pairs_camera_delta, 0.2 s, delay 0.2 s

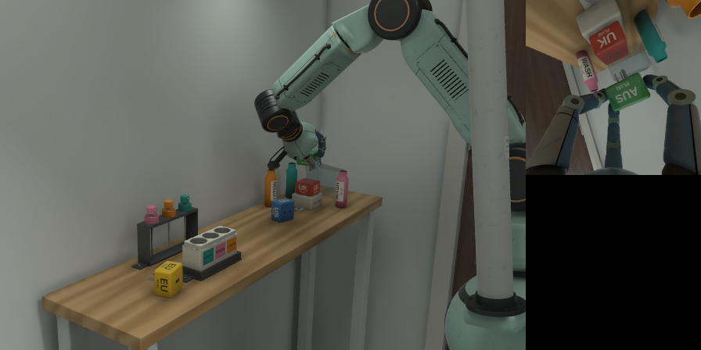R 137 -44 1530, 45 40 80, -18 -84 52, 39, tips 0 -13 148, 48 27 148, -12 8 147. Camera 480, 3 -97 -25

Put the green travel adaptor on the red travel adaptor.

position x=+1 y=+18 z=+8 rotation rx=+1.6 ry=+1.3 rz=+1.7 grip=-15 thumb thumb_x=+0 thumb_y=+2 thumb_z=-1 index index_x=-13 index_y=-7 index_z=+0 middle middle_x=+3 middle_y=+3 middle_z=-1
